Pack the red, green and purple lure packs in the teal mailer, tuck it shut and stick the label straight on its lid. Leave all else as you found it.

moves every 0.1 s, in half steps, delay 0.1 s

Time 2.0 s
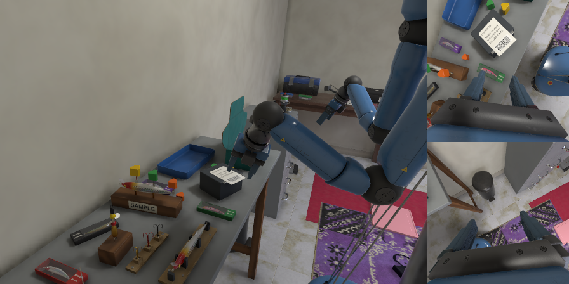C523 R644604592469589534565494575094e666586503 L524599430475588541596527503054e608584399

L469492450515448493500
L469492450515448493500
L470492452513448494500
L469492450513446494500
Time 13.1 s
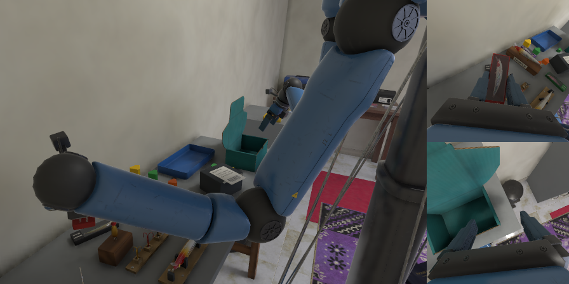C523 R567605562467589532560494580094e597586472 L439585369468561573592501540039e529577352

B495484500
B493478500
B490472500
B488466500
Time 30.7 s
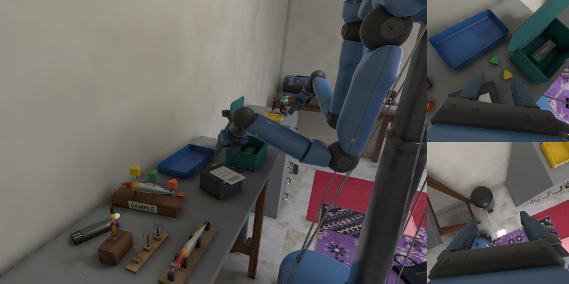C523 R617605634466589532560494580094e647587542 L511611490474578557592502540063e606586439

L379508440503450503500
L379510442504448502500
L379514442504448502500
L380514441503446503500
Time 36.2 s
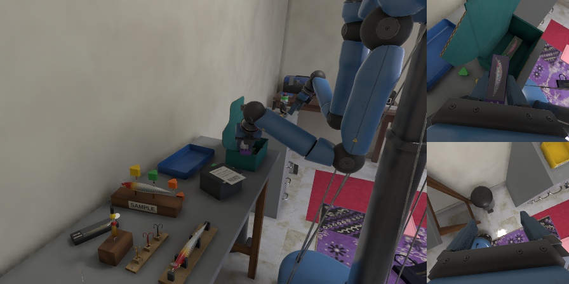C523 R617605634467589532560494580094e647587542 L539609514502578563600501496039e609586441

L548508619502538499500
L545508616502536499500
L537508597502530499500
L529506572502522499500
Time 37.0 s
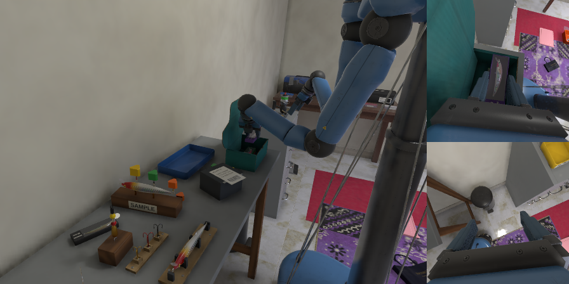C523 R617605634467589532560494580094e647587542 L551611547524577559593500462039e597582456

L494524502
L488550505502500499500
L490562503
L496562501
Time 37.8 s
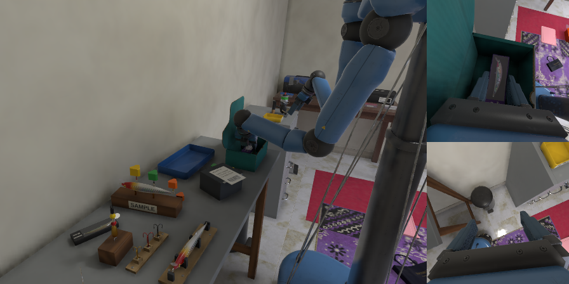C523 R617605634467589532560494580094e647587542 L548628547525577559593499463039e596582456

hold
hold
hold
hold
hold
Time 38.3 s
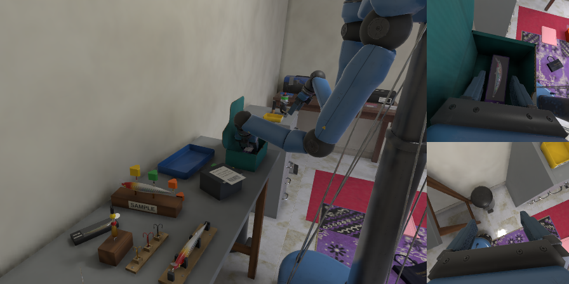C523 R617605634467589532560494580094e647587542 L548628548524577559593499463054e596582456

R481500477500488503492 L503472497
R453498450500472506478 L502442496
R432496429498462507500 L506422485501498502500
R421494415496454508464 L509416467501496502500
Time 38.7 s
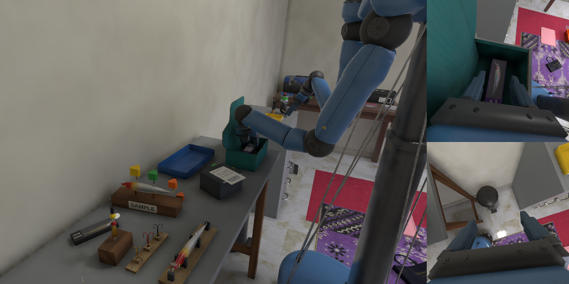C523 R607604625459588524545496589094e648586537 L548617546523577560593500464054e597582455

R416494409498452510500 L497436437503490500500
R416494409498450510468 L481460412506484498497
R416494406496450511500 L471474399507482496500
R416494406496450511490 L467480395506482498500
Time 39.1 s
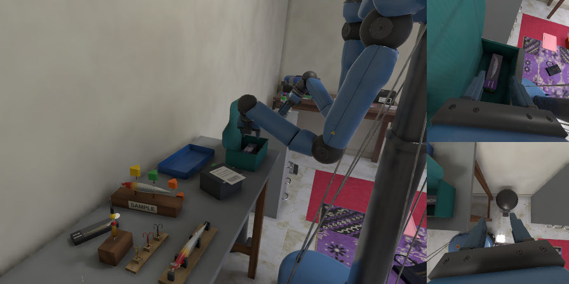C523 R588603604447585505509499600048e650586533 L544606529517574565596500474054e602585446

R417498408496450508500 L465482396504482499500
R419502406495452509493 L466480398504480499500
R420506405496452511500 L466480398506480498500
R423510405496452511496 L468482399506482498500
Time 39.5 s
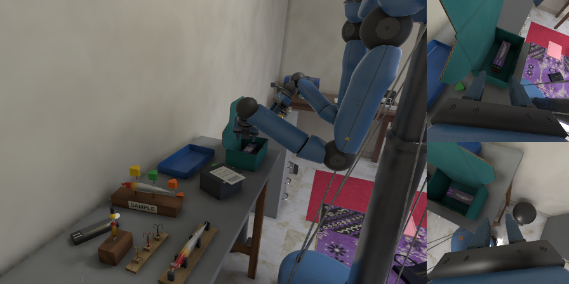C523 R567603581444581480468501595030e652586534 L536600504507571570599500490051e607586440

R423514405498452510500 L472486414504484499500
R427516410498454510500 L480490436503488500500
R440514425496464508500 L489496465
R457512445497474505500 L498500488500498500500
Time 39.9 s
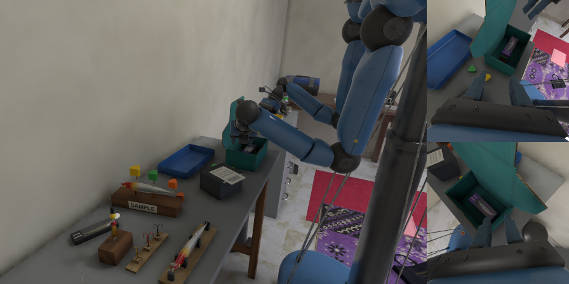C523 R554606565448578464443500582031e648587539 L532598492503569572600500497051e609586438

R478506471498486504500
R495502491
hold
hold
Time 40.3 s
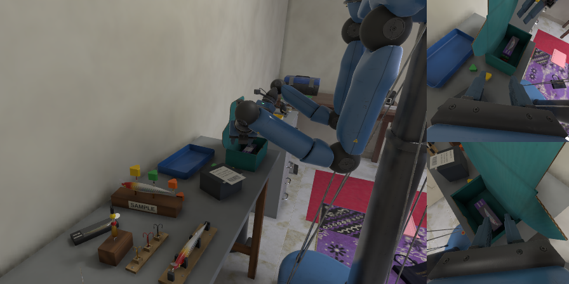C523 R551606561449577460438500578031e647587540 L532598492502569572600500497051e609586438

hold
hold
R504500499
R507498499
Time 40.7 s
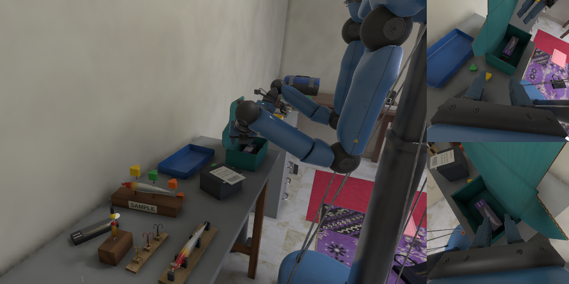C523 R551606561449577460438500579031e647587540 L532598492502569572600500497051e609586438

R507500499500498500500
hold
hold
hold
B498497498
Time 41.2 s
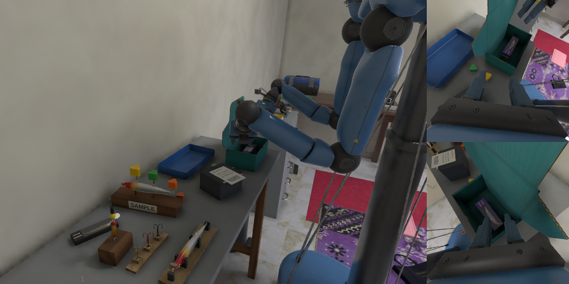C523 R551606561450577460437500578031e647587540 L532598492502569572600500497051e609586438

B492491495
B485482490
B478474486
B474468483
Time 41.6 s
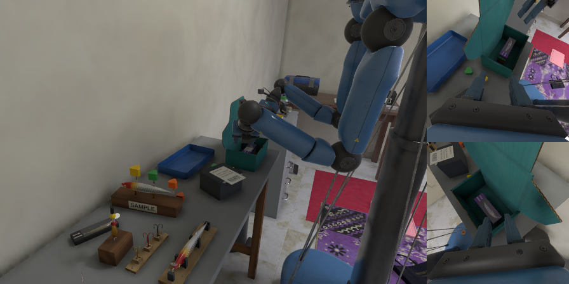C523 R559606567449577461439500579031e655587545 L538598499504569573600499495051e615586444

B468467478
R501508510 B465467474
B469470480
B480475488
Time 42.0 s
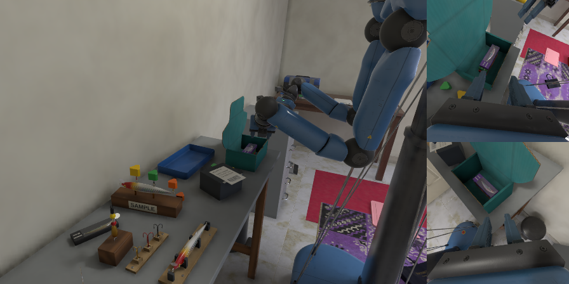C523 R583605582446577465444499583031e675587556 L558598515509569572599500488051e628586457

B489483493
B498492497
hold
hold
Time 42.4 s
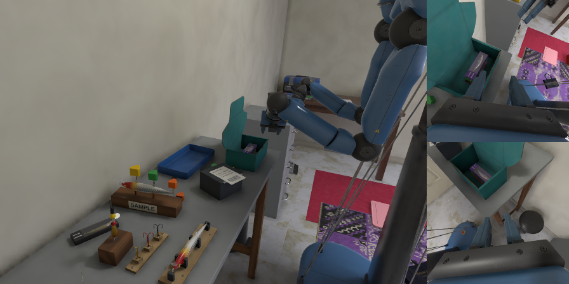C523 R589606588446576465446500584031e680586559 L563598522509569572599500487051e632586461

hold
hold
hold
hold
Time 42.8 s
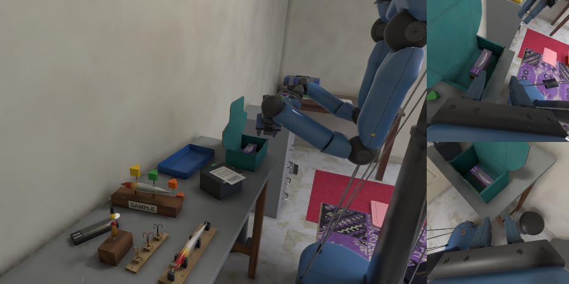C523 R587606587446577465446500584031e679586559 L561598520510569572599500487051e631586460

hold
hold
hold
R480508467502490499500 L475504479 B500500500
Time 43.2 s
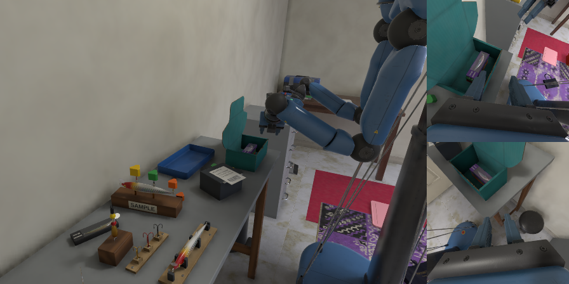C523 R589606588446577465445500584031e680586560 L562598522510569572599500487051e631586461

R463516437502478499500 L452504465
R452520415502470499500 L433504452500498500500
R449520402503466497500 L421502443
R446520399503464497500 L416502443498498501500
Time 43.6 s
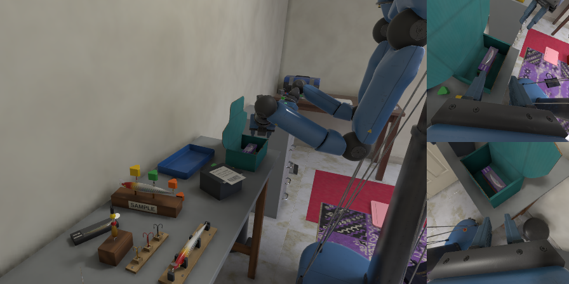C523 R577610567457578455427499568031e675586561 L546599509509569572599500488051e621584461

R448520400502462499500 L413502445
R449520402502462499500 L411502452498498501500
R450520403502464499500 L407500461
R456518417502468499500 L401500476
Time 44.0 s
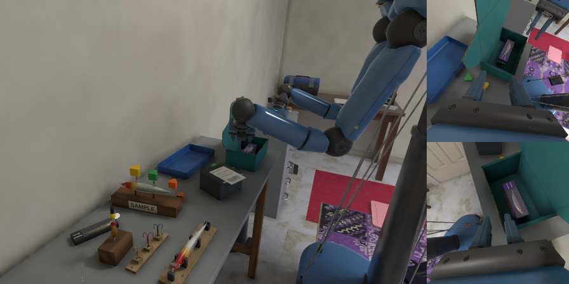C523 R565615545472580447411500546031e663584562 L525599499508569572599500489051e603578458

R467512436502476499500 L398502494498500501500
R483506464500486500500 L401502515498502501500
L408500530498502501500
R503502503 L429498533500502500500
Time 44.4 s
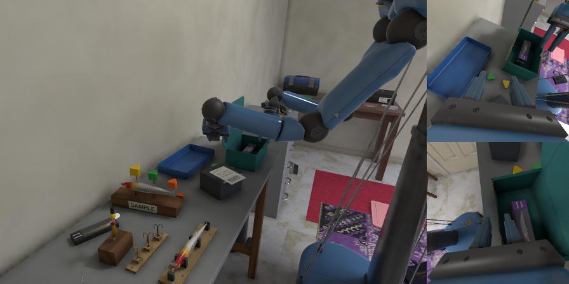C523 R561616538478580445407500537031e656583561 L503599502510569572599499487051e582564459

L455498530
L480500520
hold
hold
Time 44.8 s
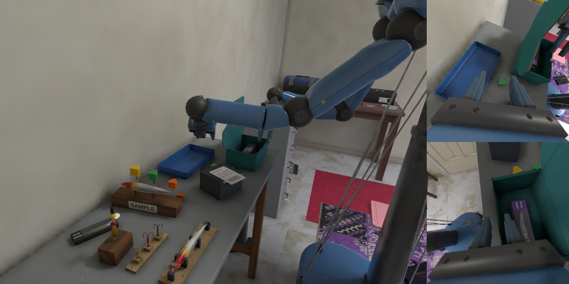C523 R561616538478580445407500538031e656583561 L497599505510569572599499486051e575557461

hold
hold
hold
R503500503 L507498505
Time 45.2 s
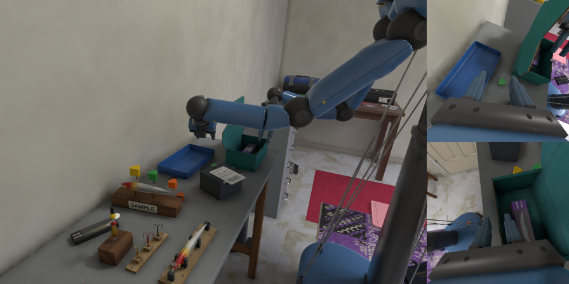C523 R561616538478580445407500538031e656583561 L498599505510569572599500487051e575557461

R502500506 L506498508
hold
hold
R507516505
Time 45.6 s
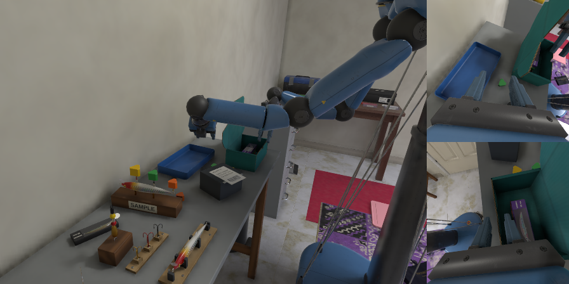C523 R561616539477580445407500538031e656583561 L498599506510569572599500487051e575557461

R509532505
R508540504498502501500
R505538503
R504524502500500500500
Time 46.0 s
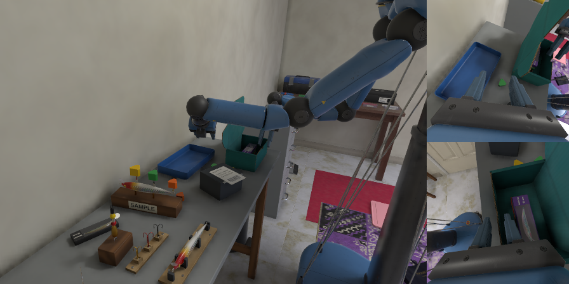C523 R563624539477580444408500538031e658583561 L498599506510569572599500487051e575557461

hold
hold
R501500502500500500470
hold
hold
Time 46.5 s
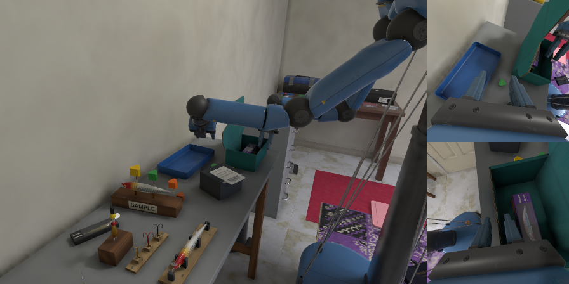C523 R562624539477580444407500538029e657583561 L498599506510569572599500487051e575557461

hold
hold
hold
hold
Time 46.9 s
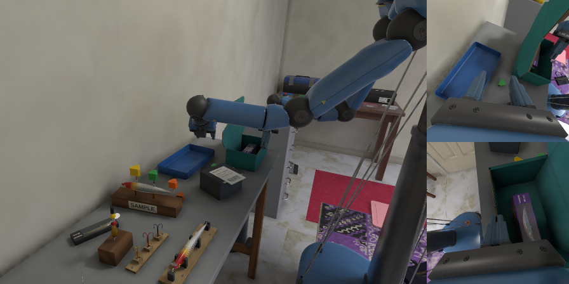C523 R562624539477580444407500538003e657583561 L498599506510569572599500487051e575557461

hold
L517508520498508501500
L531516540498514501500
L539516543500516500500
L545516535503516500500
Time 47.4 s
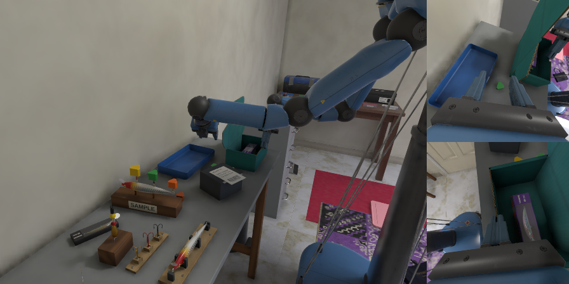C523 R562624539477580444408500538003e657583561 L503602513517569570597500477051e576558465

L554512520506514500500
L560506510507514499500
L563504513510514497500
L562504524509514495500
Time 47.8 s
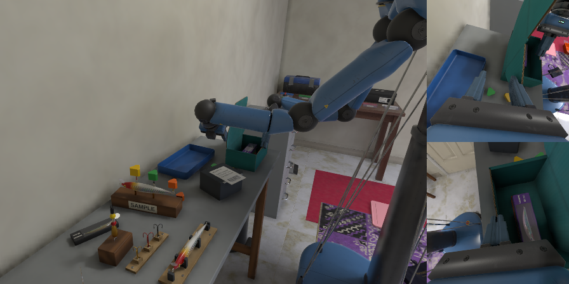C523 R563624539477580445408500538003e658583561 L515604516525564572594501467051e582564465

L554502536507512496500
L544500546506508498500
L534500553
L525500558
